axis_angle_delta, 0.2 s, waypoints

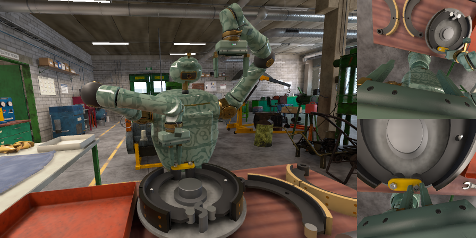R 418 -103 111, 0 0 -100, 28 -96 0, 18. L 389 138 437, 0 0 -100, 0 -100 0, 110. Base. Camera 1017 -167 358, -98 14 -14, 14 99 -4

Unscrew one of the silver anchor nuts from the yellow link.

right position: 0.0 -0.1 0.2; rotation: -0.01 -0.02 1.00 1.0; gripper: 0.0
left position: 0.0 0.0 0.0
base: 0.0 0.0 0.0
